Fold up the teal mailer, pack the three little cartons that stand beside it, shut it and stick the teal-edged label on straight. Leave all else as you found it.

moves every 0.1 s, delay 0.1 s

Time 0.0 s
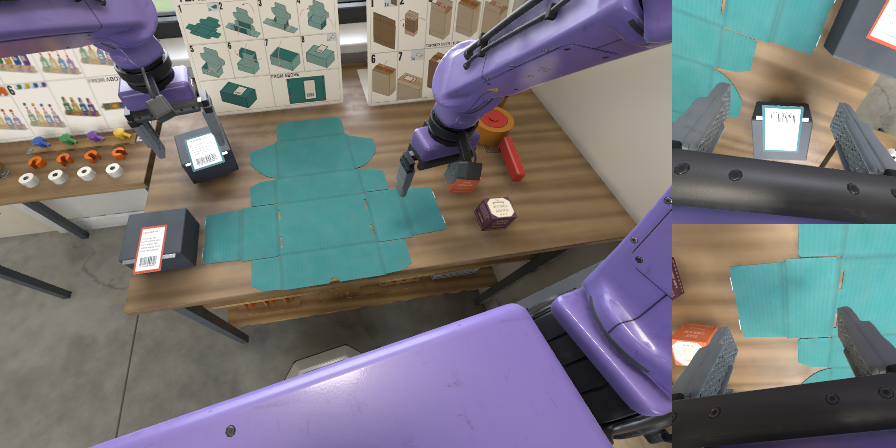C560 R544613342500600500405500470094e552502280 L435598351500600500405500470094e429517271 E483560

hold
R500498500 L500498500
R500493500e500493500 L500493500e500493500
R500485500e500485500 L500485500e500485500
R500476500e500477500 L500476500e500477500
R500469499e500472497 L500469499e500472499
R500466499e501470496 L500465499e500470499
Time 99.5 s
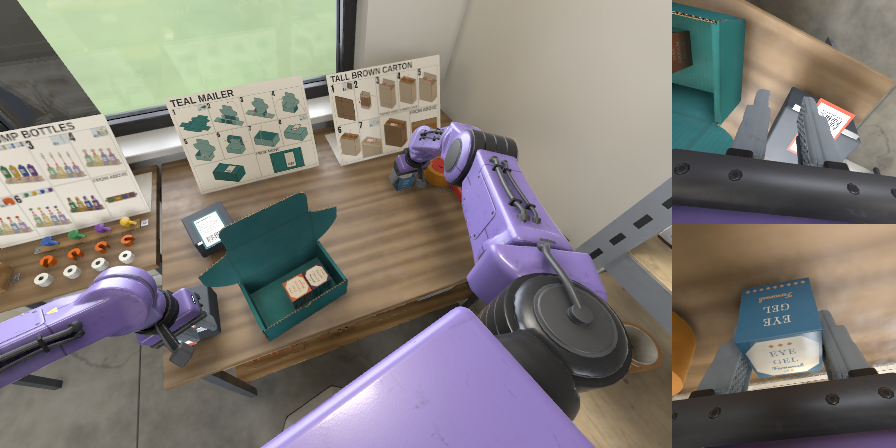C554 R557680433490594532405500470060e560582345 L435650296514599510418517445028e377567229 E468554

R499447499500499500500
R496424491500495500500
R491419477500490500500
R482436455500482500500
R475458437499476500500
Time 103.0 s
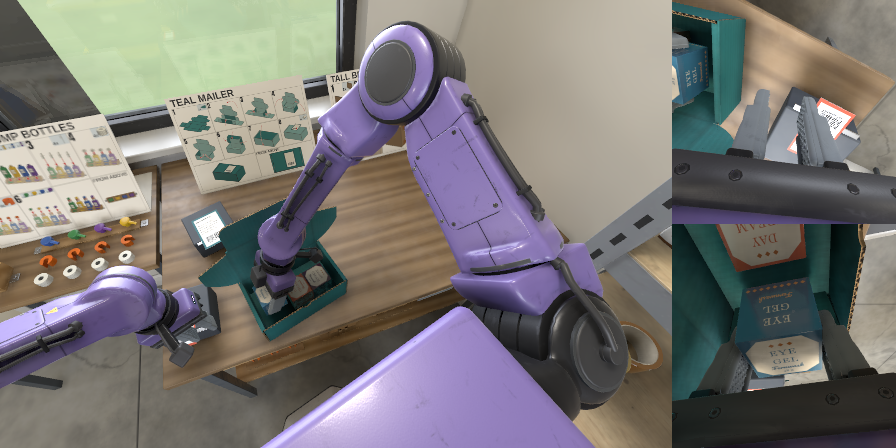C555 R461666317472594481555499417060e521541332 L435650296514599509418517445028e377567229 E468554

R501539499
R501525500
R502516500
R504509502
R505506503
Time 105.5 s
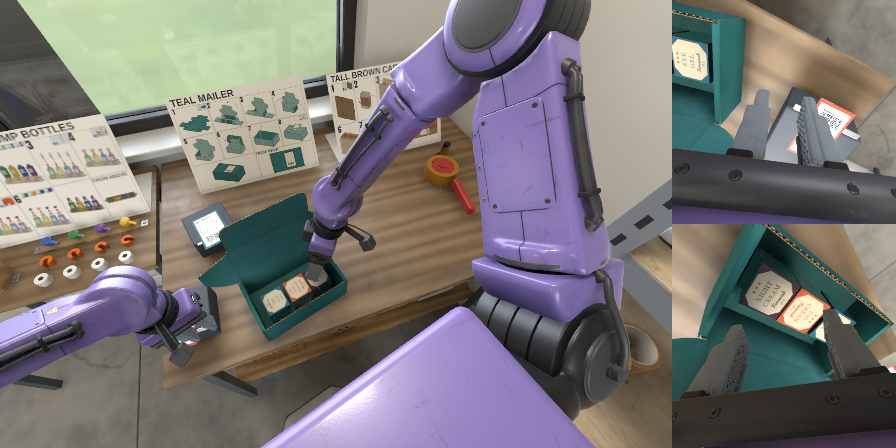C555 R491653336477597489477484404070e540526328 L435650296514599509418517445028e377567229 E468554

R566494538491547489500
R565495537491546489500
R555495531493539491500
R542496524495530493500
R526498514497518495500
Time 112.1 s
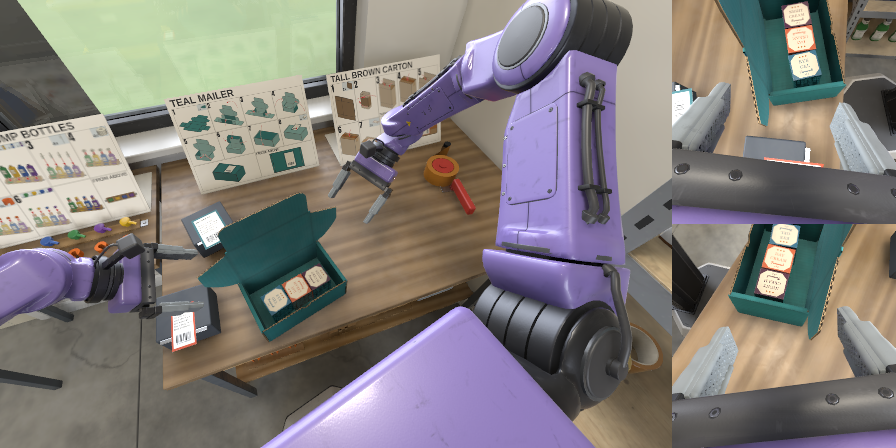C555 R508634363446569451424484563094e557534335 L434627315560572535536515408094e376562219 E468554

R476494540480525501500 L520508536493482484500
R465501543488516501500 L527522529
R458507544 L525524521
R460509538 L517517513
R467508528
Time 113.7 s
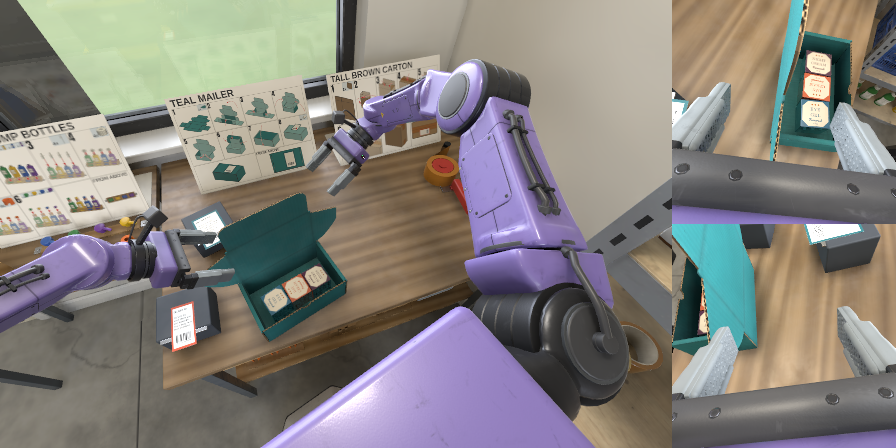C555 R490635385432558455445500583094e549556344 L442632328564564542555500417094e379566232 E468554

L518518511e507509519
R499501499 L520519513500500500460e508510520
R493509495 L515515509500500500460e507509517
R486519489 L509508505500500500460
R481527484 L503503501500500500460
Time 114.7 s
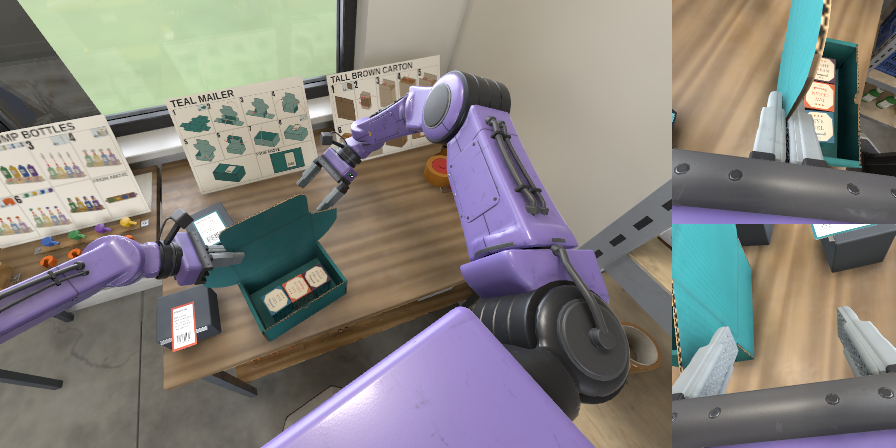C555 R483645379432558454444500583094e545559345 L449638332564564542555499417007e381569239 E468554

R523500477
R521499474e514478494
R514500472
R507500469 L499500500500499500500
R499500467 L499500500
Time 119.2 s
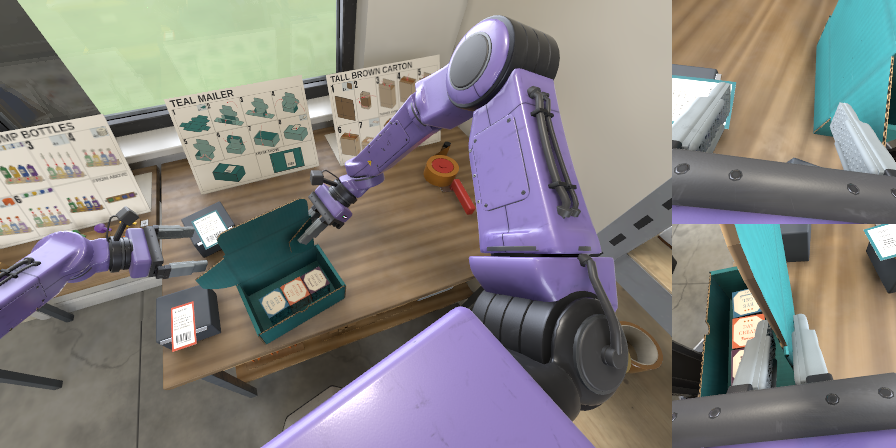C555 R478645348431558457447500585010e548542339 L423644339570557543552500415094e381581237 E468554

R497500501 L503502498
R498500500 L503500486
L505500475
L510500469
L514500470
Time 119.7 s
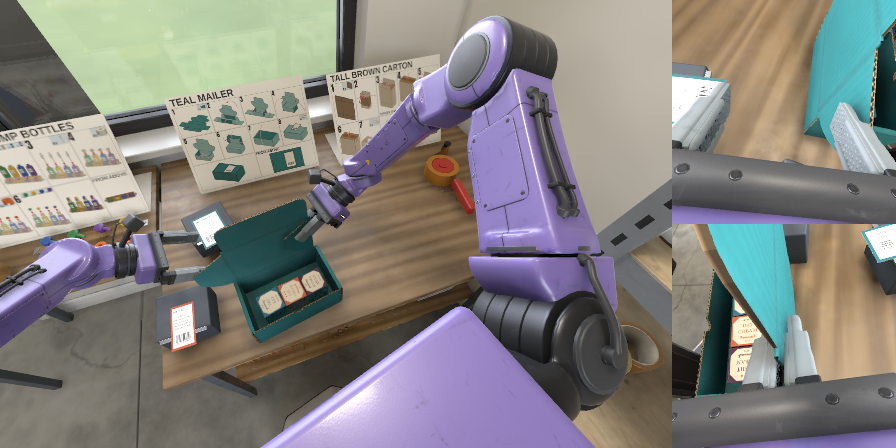C555 R477645348431557457447501585009e547542339 L425645335570557543552500415094e380581236 E468554

L520500475
L525500479
L530500485e498498494
L534500491
L535500498
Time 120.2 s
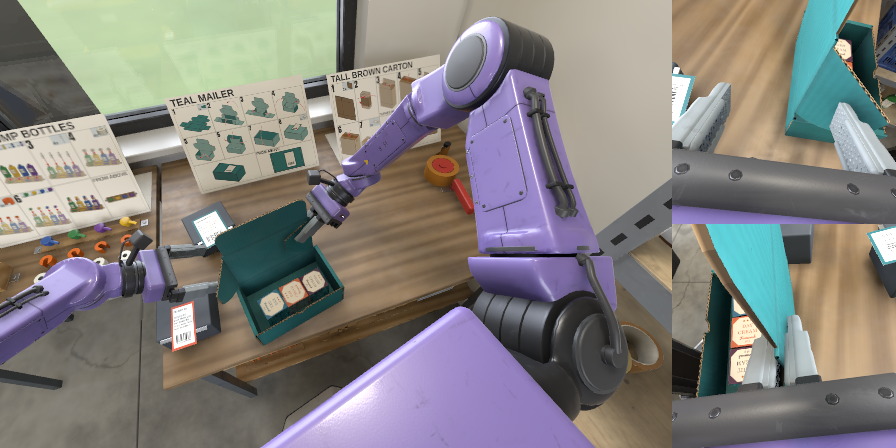C554 R477645348432557455445501584009e547543340 L433645327570557544553500415093e378579229 E468554

L534500505
L531500513
R501500501501502500525 L528499518500500500491
R506500498 L526500516
R512500496500500500519 L525500509500500500471
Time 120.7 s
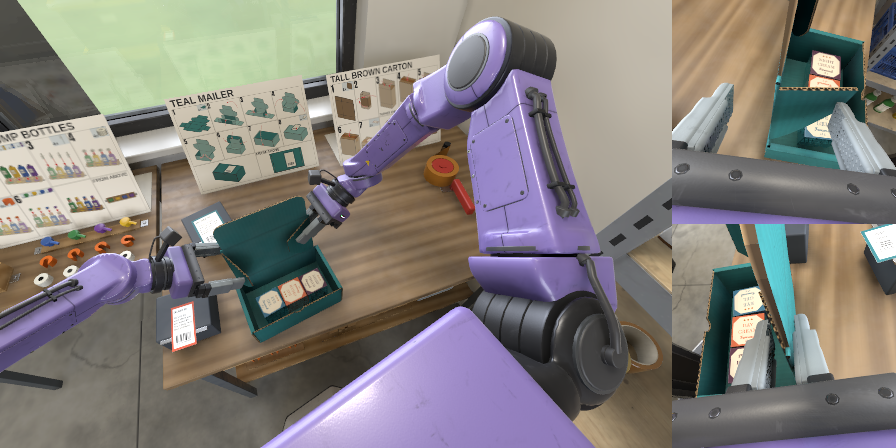C555 R477645348430558457448500585034e547543340 L445645330570557543552500415085e379578235 E468554

R521500500500500500500 L522500499
R529499507 L519499491500500500474
R537499516 L513499490
R541498523501500499526 Le499500498
R533490526504500493500
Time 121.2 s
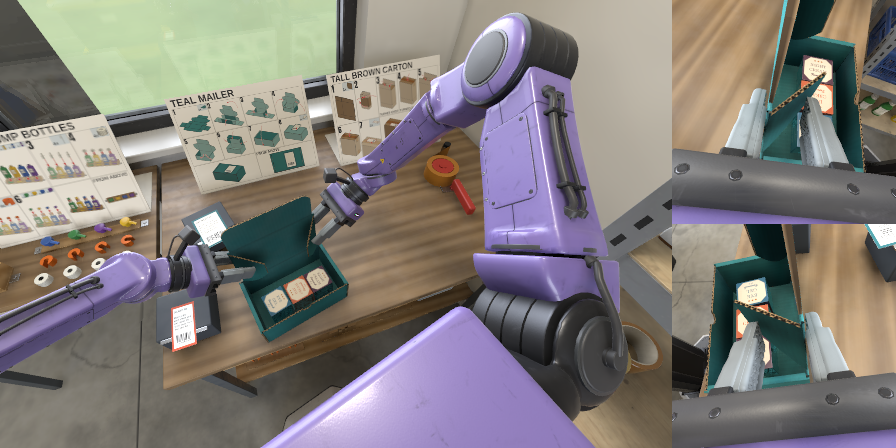C554 R487645351430558457448500585054e552542339 L453645330570557543552500415034e381577239 E468554

R521479527508500486500
R510469527512500480500
R505467525513500478500
R502474518510500483500
hold
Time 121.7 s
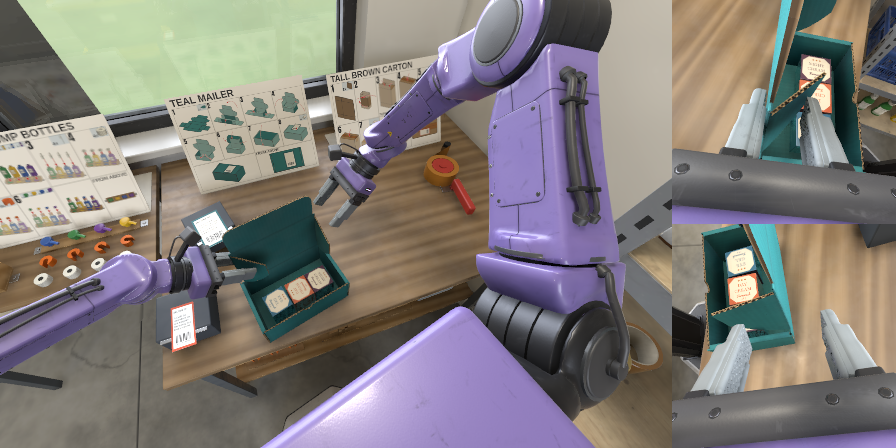C555 R494636361443575465448500585066e549531333 L453645329570557542552500415034e381577238 E468554

R501494505
R501498502501500499500
hold
R500500500
R500500499501500500528 L500500501500499500490
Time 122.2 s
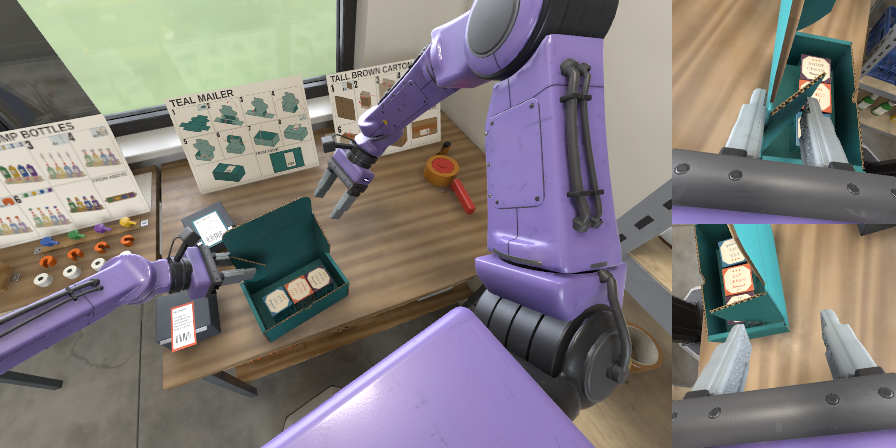C555 R495634362448579468448500585066e545527329 L453645329570557542552500415034e381577238 E468554

R500496499503500497500e491492493 L502500506500499500490
R501491499506500494500e486485484 L504500513500498500490
R501487499509500491500e481479477 L505500515500498500490
R501485499510500490500e480477473 L503500512501498501490
R501484498511500489500 L504502503507499505493
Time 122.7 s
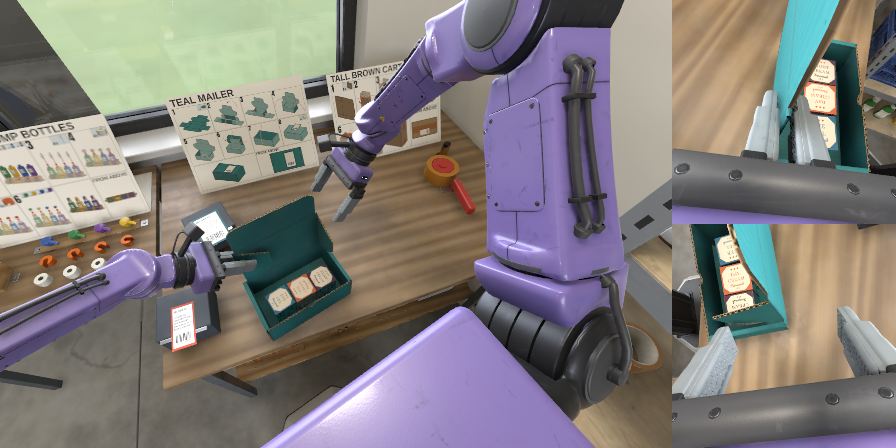C555 R495631362453584473448498585094e542523326 L454645333570557543553500415013e382577240 E468554

R501484498511500489500 L506504494515499510493
R501484498511500489500 L509505488521499513500
R501484499511500490500 L510507484524500515500
R501484500511500490500 L511508483525500516500
R499484499511500490500 L510508484525500515500
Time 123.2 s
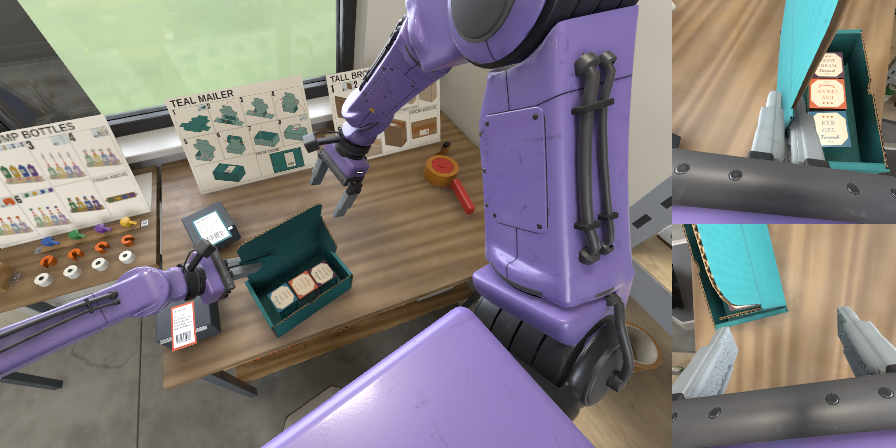C554 R495625362465593487447492585094e534515315 L457646331561556556552525418008e381574241 E468554

R484489488508500492500 L507507487519500512500
R466495476 Le506486509
R450500465
R443503459
R443503455e480499477 L499501499
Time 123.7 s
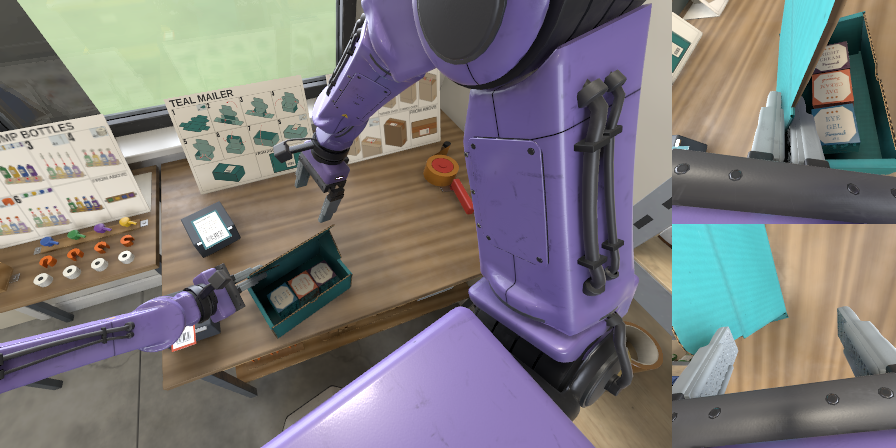C555 R485622355473596495447489584094e525511302 L459647326555551567547547425008e383566243 E468554

R448502452e487498480
R466503455499500500500e499495488
R487505462497500499500e506494493
R505513468493500496500
R513522473488500493500
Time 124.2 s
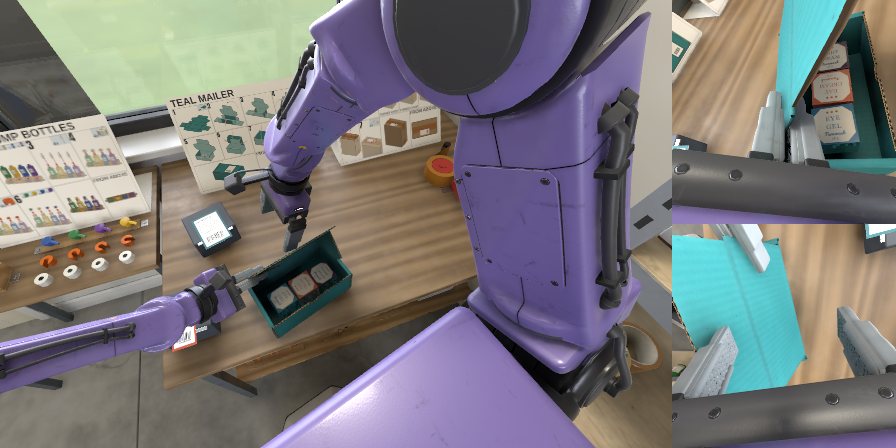C554 R471623338474596494447491584093e520510295 L459648326555551566547547425008e384566244 E468554

R514532477484500490500
R511539481481500489500
R508541487482500489500
R505540492483500490492
R503535496485500491500
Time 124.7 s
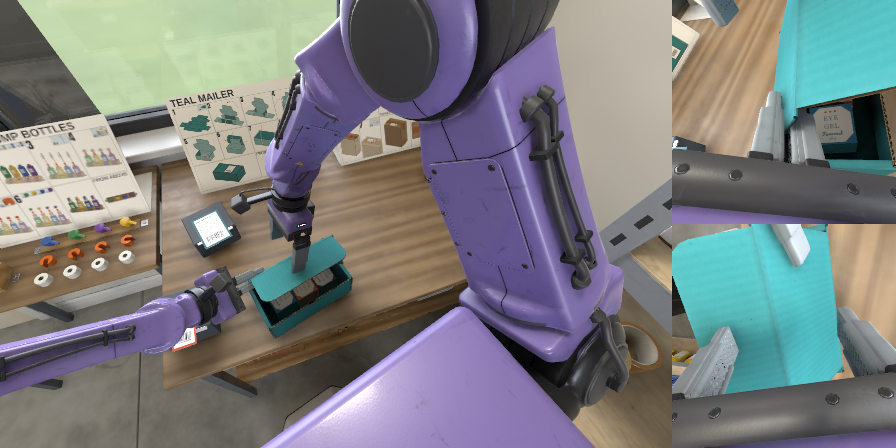C555 R475635331486596474447515583091e516516302 L460648326556551566546547425009e384567243 E468554

R501530499487500492488
R501524499490500494500
R501518500494500496491
R501512499
R502509499 L501499500500499499526
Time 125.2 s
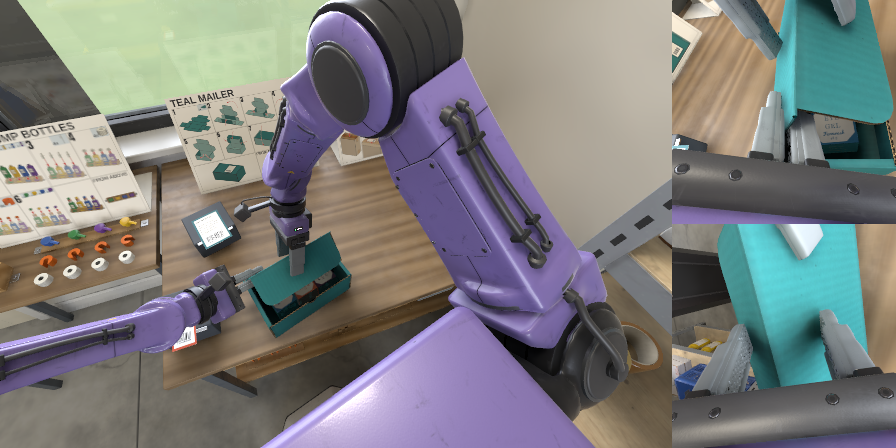C554 R475644330495592460449532580064e510526311 L459648326555551566547547425008e384566244 E468554

L500500495
L497503489500499499523
R501505500 L490505483
L480505479
L469503476
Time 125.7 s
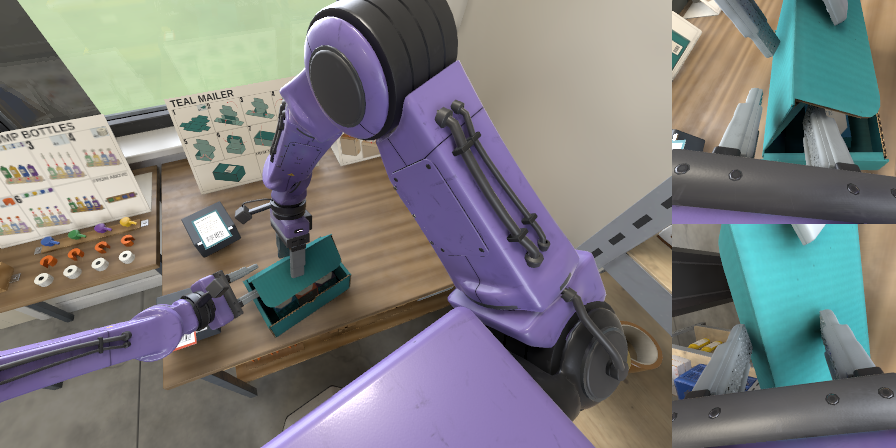C554 R475645330495592461449532580064e509527312 L458648323554550567548547426040e382567242 E468554

L461502476499501500540
L454506490493503499540
L449511508486505498524e491544458
L449516528478506497500e502535497
L457516543474508496500e511520533
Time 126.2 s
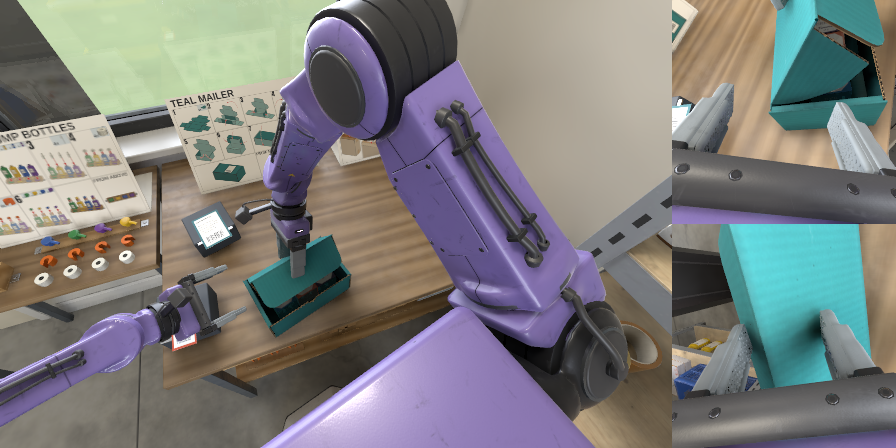C554 R476645330495592461449532580065e509527313 L442651319557555561546541421094e375578222 E468554

L473514556473509495500e522513563
L485513565472510496500e536512582
L501514565476508496500e548514588
L518518559481506498500e555517579
L535524551489503499500
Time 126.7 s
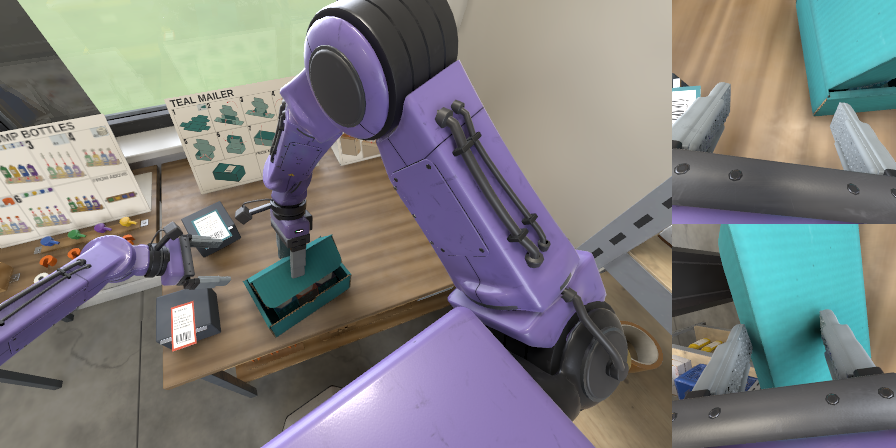C554 R476645330495592461449532580064e509527312 L433657340567568532537507407094e384586243 E468554

L549530543
L557533539498500501500
L561535537
L554529526
L543520510
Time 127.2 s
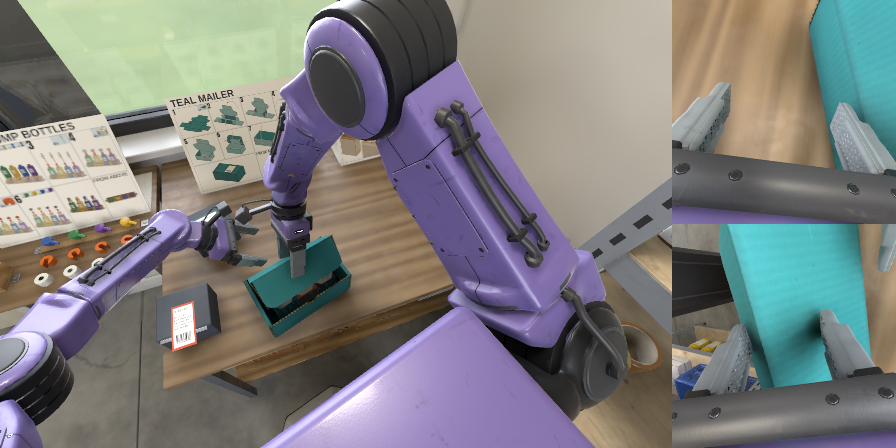C554 R476645330495592460449532580064e509527312 L452668357568569525535499406094e408595265 E468554

L527511498
L513505494501500501500
hold
hold
L503503498
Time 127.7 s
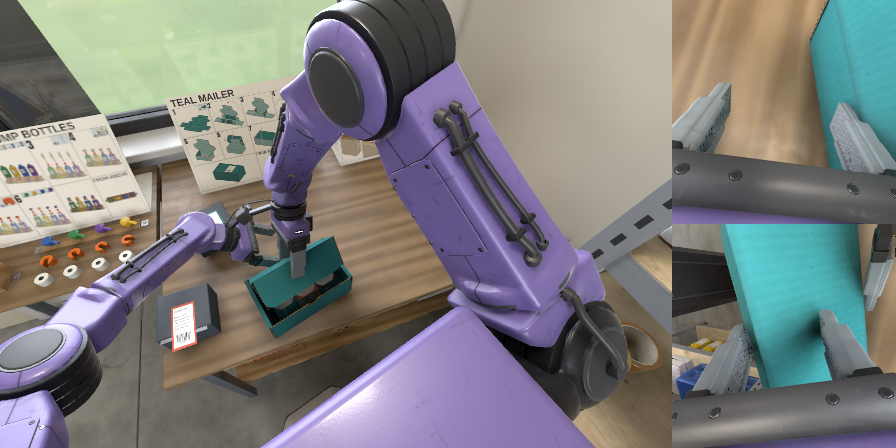C554 R476646329496591460449533580064e509528312 L461671357568569526536500407093e414597268 E468554

hold
hold
hold
R500500500500500500500 L500500500500500500500
hold
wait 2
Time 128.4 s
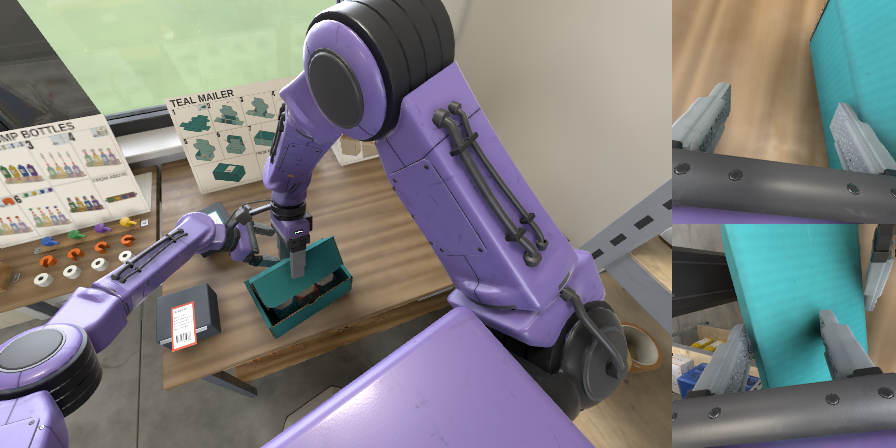C555 R476646329496591459449533580064e509528312 L461671357568569525536499407094e414597268 E468554

hold
R501502502 L502501499
R501503503501500502500 L504502498500501501500
hold
R501503503
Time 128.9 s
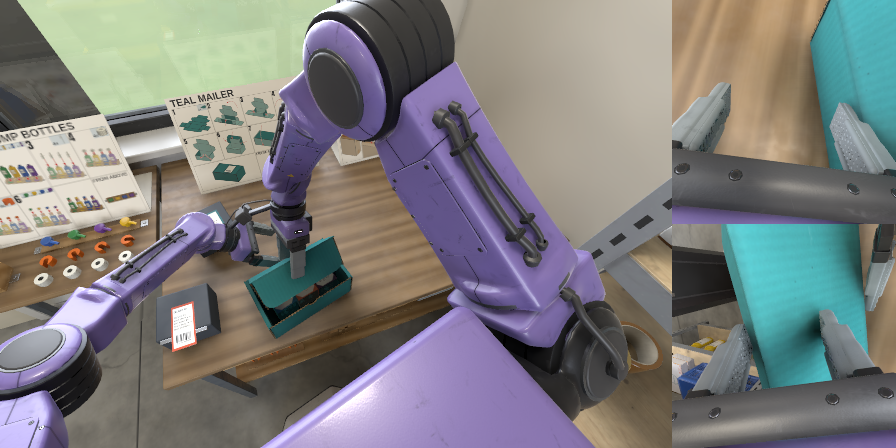C554 R476646329496591459449533579064e509528312 L461671357568569526536500407093e414597268 E468554

L503503498500500501500
hold
hold
hold
R502505500505498504500
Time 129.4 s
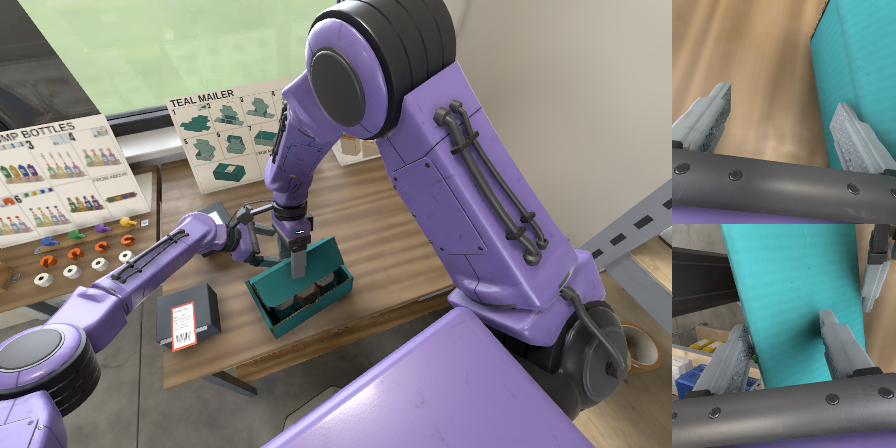C554 R476646329495591460449532580064e509528313 L462671357568569526536500407093e414596268 E468554

R504509497511497507500
R506516493519497513500
R509521490526498517500 L502502499
R510525489530499520500
R509526490530499520500
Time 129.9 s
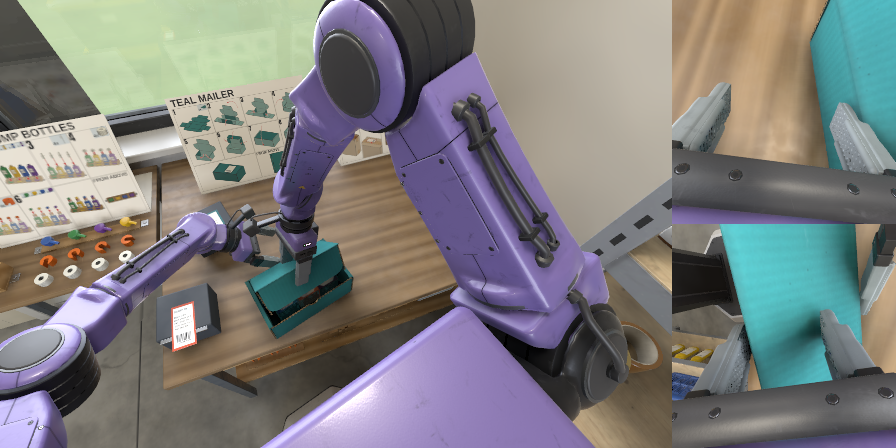C554 R478651327483596477444510582065e515523313 L462671357567569526536500407093e414597269 E468554

R508524493528500517500
R506521496524500515500
R505517498519501512500
R503512499515501510500
R501508500509501507500
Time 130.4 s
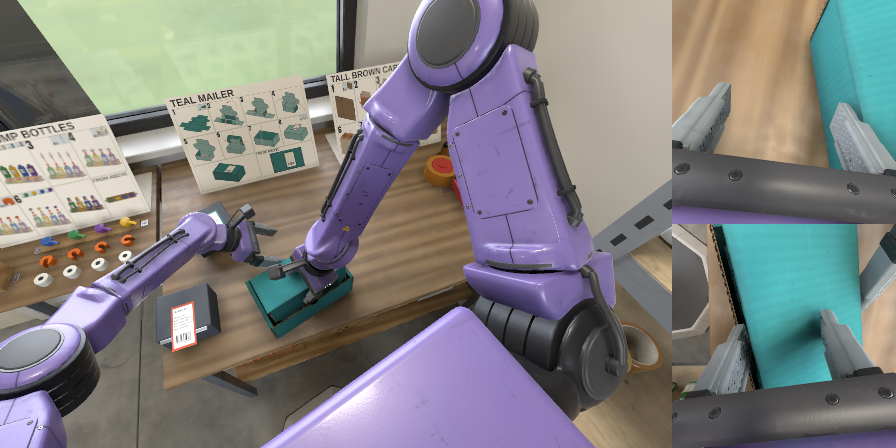C555 R480659323464593506445473579064e534532331 L462671357567569526536500407093e414596268 E468554

hold
hold
hold
hold
hold
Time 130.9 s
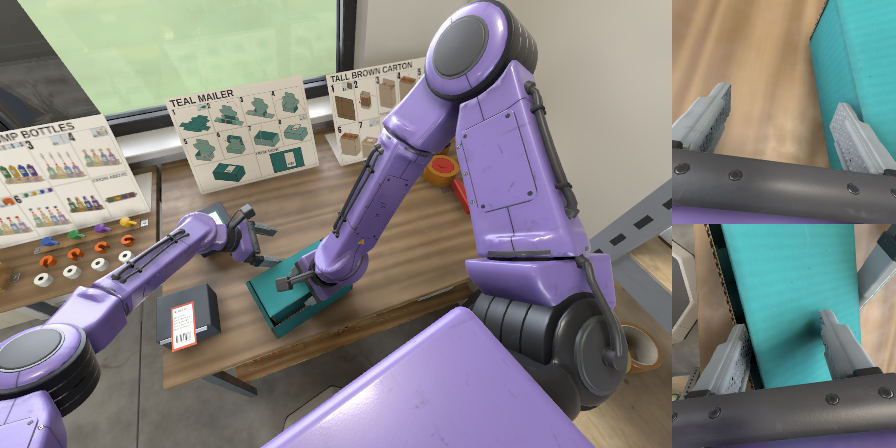C555 R481661323459590514447464577064e540539337 L462671357567569526536500407093e414596268 E468554

hold
R500500501499500499504
R502500498493499494500
R504499495485498489512
R506501493480499486500
R506502491478500485508
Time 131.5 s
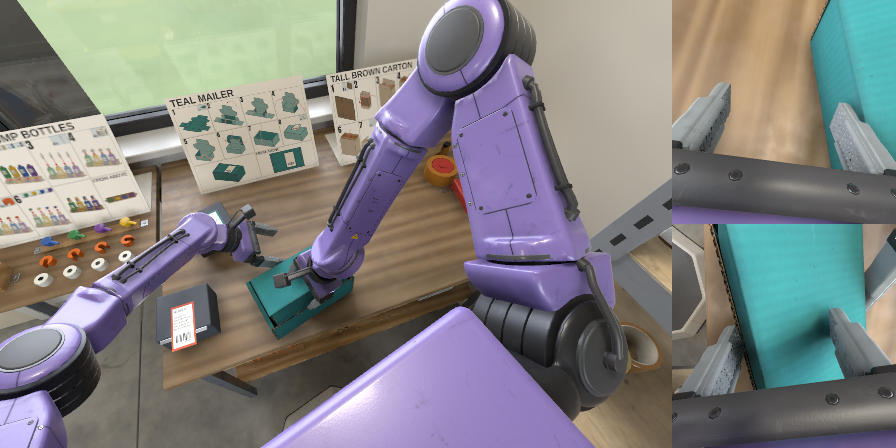C555 R481661322465593506444474579081e537535334 L462671357567569526536500407094e414596268 E468554

R505504492480501487500
R503506493483500489500
R502509496487500491500
R502511497491500493500
R502509498494500496500
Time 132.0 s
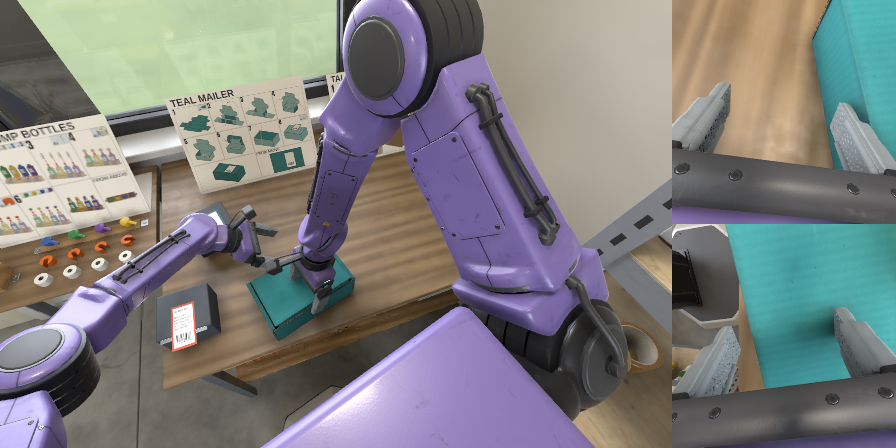C554 R483663320480596483442502582088e517528320 L462672357567570526535500406094e414596268 E468554

hold
hold
hold
hold
R507490507503500496500 L497484501501512508500
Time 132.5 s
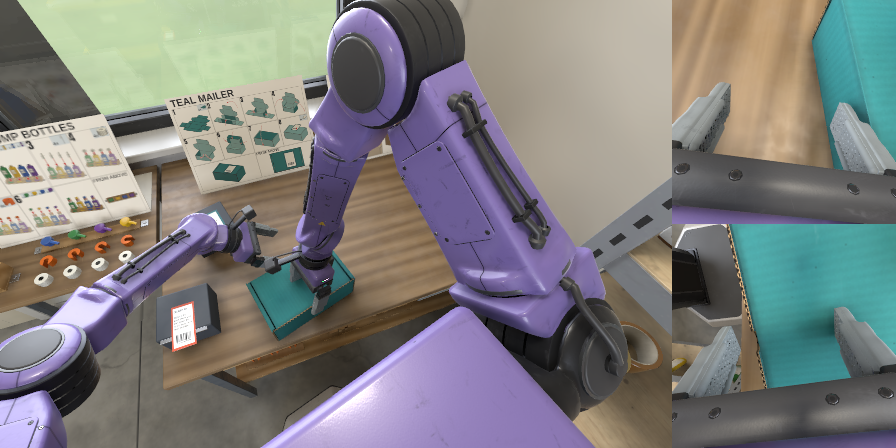C554 R483664320481596481442505581088e513530319 L462672357567570526535500406094e414596268 E468554

R514478517507500492460 L495468500503524516460
R526477535510500490460 L493460492504535523460
R536485548512500489460 L493464478505539526460
R543496559512500489460 L494477461505540527460e489457503
R543503562512500489460 L494488449505540528460e482455498
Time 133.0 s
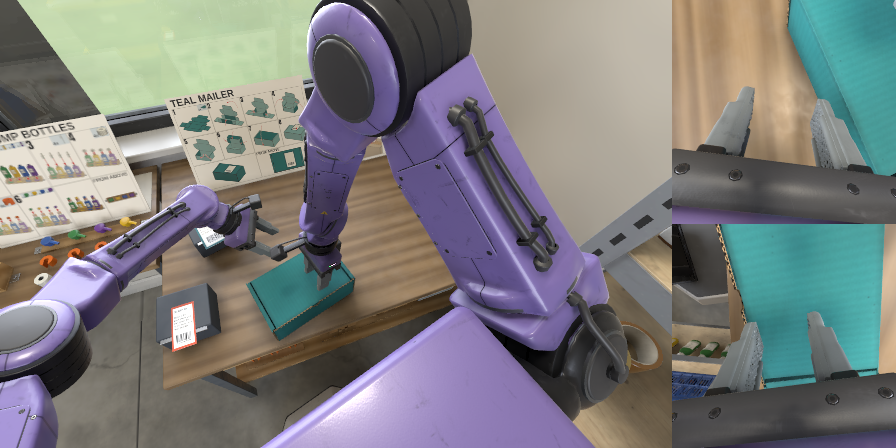C554 R491658330491599491443502582028e510525310 L460661354555583508501509400049e416587273 E468554

R532512547509500492487 L494496441504540528467e482455494
R519519528 L494498437504541527500e486454493
R508518510 L494498435504541527500e492455494
L495498435504541527500e498456495
L494499437504540527500e505458497
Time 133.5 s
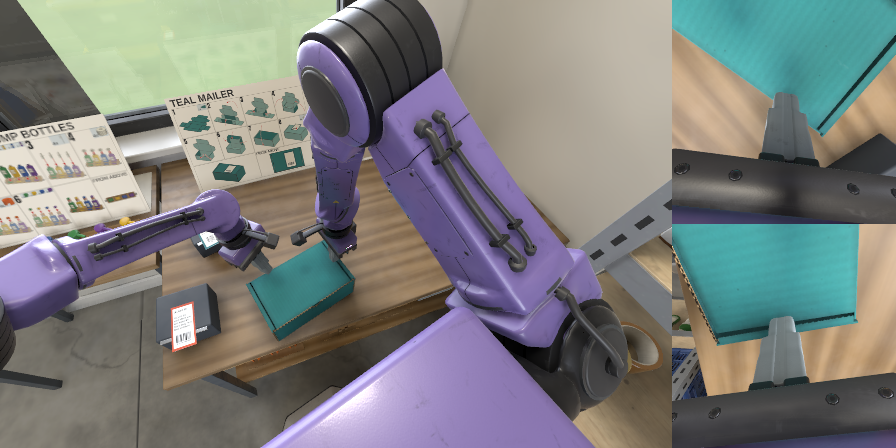C555 R501663344499600500443499582000e507530313 L459659331521597493447506416000e410569270 E468554

L495501442503537525500e510463499
L496509458502527519500e512478502
L498516476
R500504500 L499520490
R499508501 L500519497
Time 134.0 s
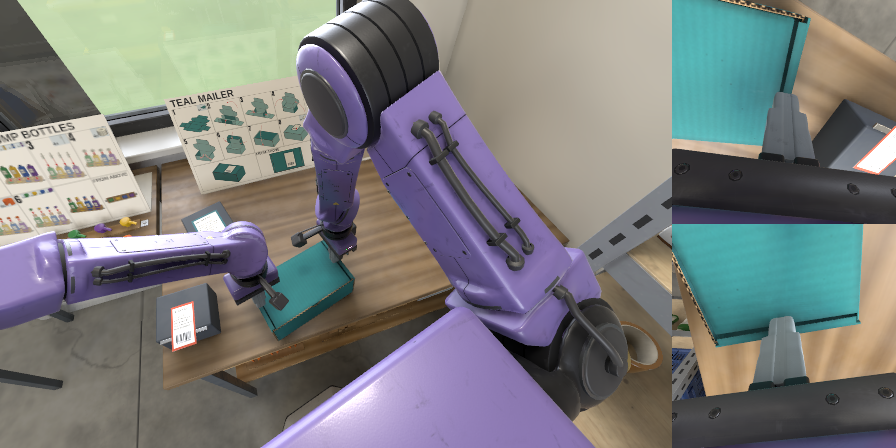C554 R501663345499600501443499582000e507531314 L457662314491599494419490442000e413558270 E468554

R499512500 L499516499
R500513500 L500514499
R500513500 L500511499
R500512500
R500510500 L500508499
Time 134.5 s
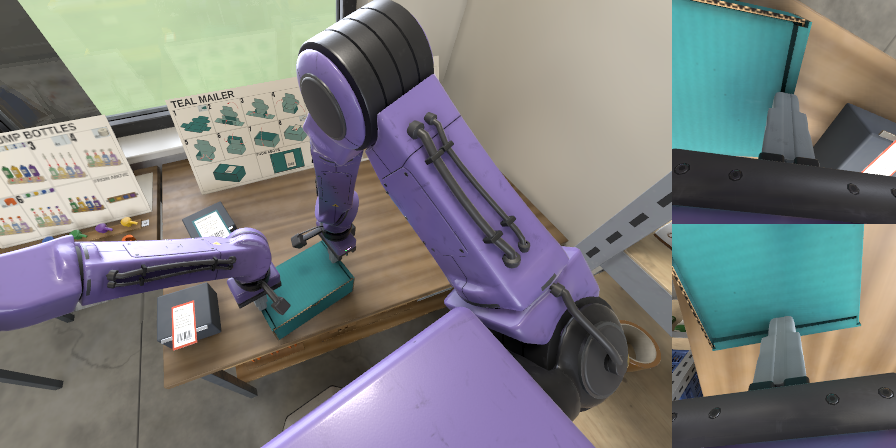C554 R500665346499600502443498582000e506532316 L457665315491599495419490442000e414559273 E468554

R499507500 L499506499
R493507500 L493505500
R486506501 L486505500e489504495
R479506501 L478505501
R475505502e491507497 L474504502
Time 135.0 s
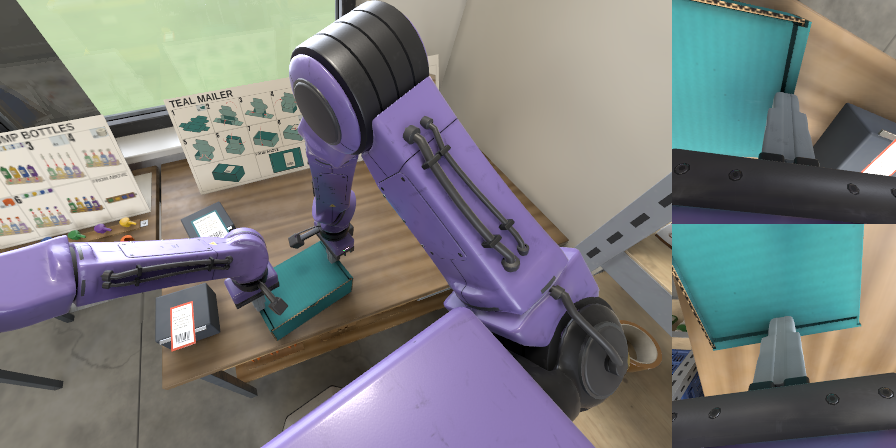C554 R498665345499600501443499582000e504532314 L455665314491599494419490443000e412559271 E468554

R479498502e499500498 L478496502
R487488503498500501528e510490502 L485486502500503501538
R502479508495500507500 L491470502501515507500
R517471513491500513500 L495457504502529514500
R527468516487500519500 L490458513504540521500e516470500
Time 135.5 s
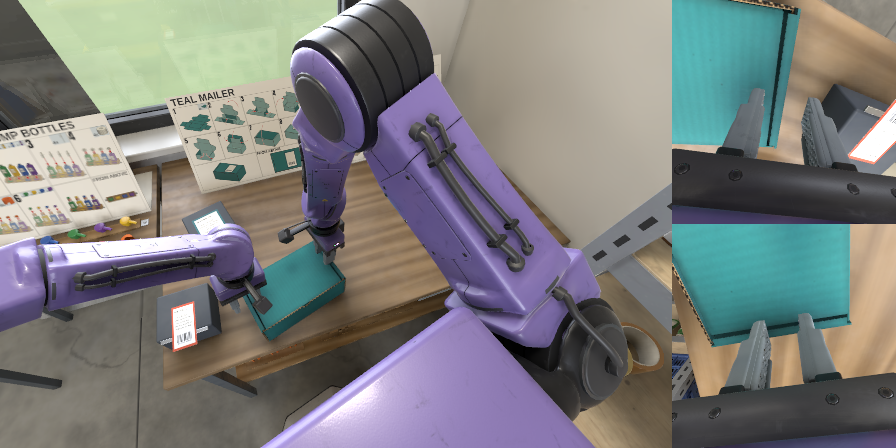C555 R495661346497600498443500582028e507531312 L450660314489599495415488448038e410557267 E468554

R530469518486500521500 L483469526504545524500e516482503
R525475516487500519500 L475483539504547524500e513497506
R518482512490499514500 L468492548504547524500e510504507
R509489507494499508500 L466497552504547524500e506508506
L466498553504547524500e501511504
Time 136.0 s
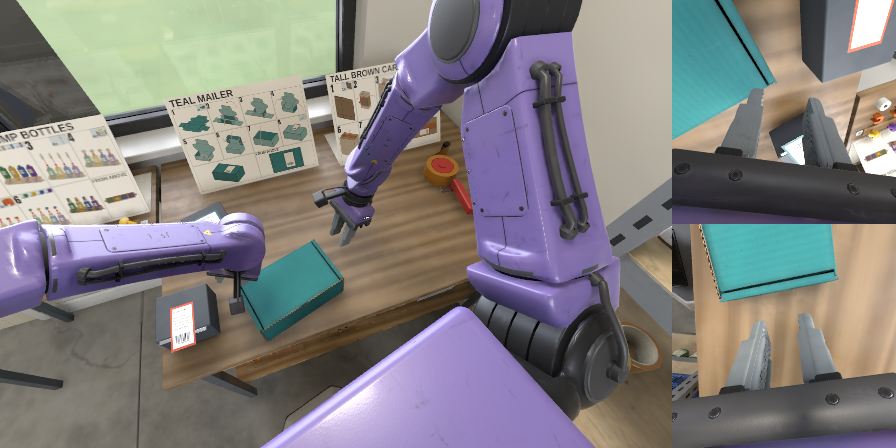C555 R503651352474595482443499582028e534525325 L441650326462591516408461503038e413550268 E468554

L468498553505548524500e497511502
L470498553505547524500e493512500
L472503551504545523500e492514500
L475508547504540520500
L481517534503529514500
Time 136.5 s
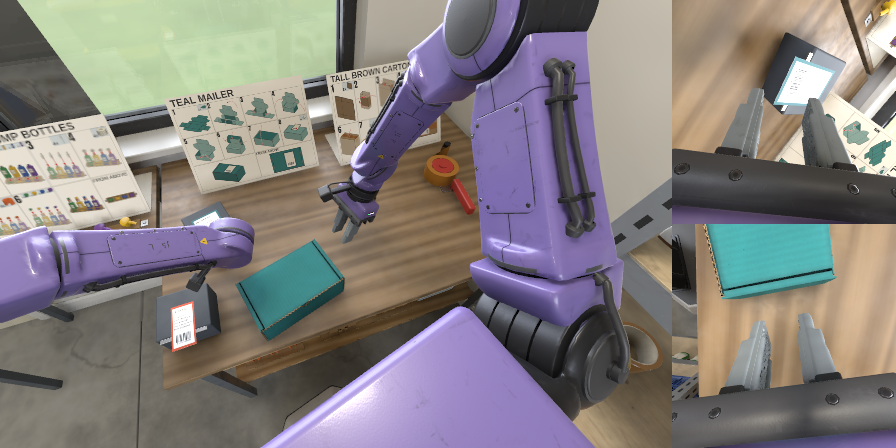C555 R504650353472594481442499582028e538525327 L428650348456575550446434552038e413556270 E468554

L488522520
L495519508501507503500
hold
hold
hold
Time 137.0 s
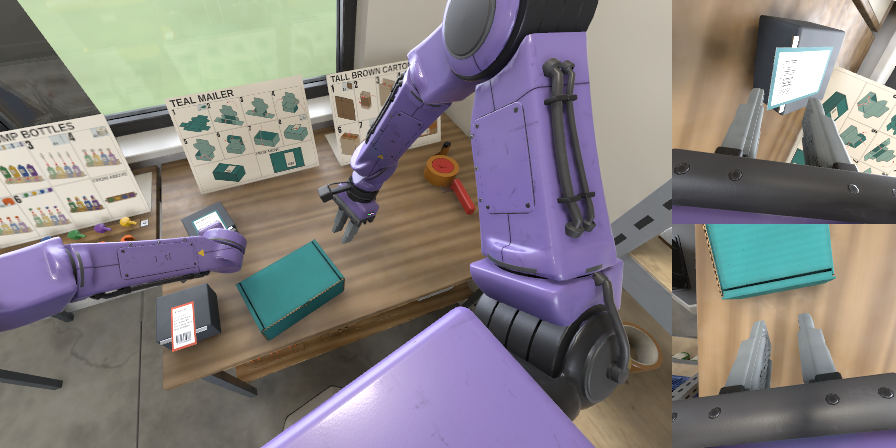C555 R504650353472594481442499582028e538525327 L425656353458571557459429558038e413560271 E468554

L500501500
hold
Le497504499
Le487514495
Le477526490
Le471537486
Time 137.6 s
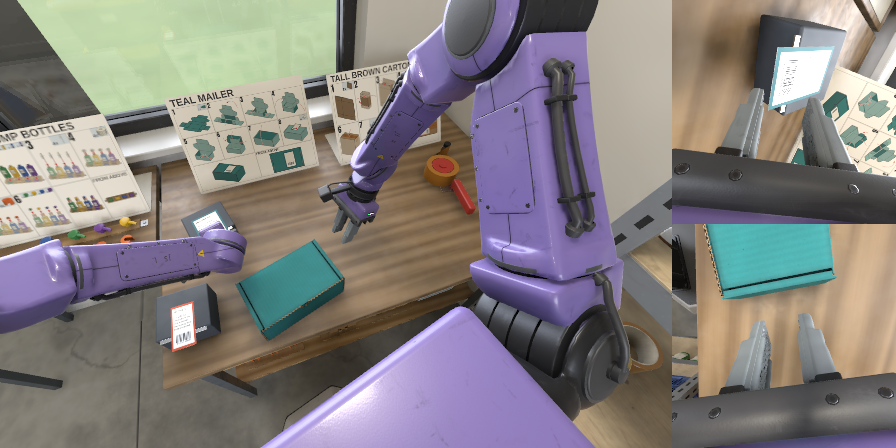C555 R504650352472594481442499582028e538525326 L425656353459571557459429558038e412562270 E468554

Re499500500 L499500500e472543484
L499500500e475547482
Le479548481
hold
L498500500e493523492
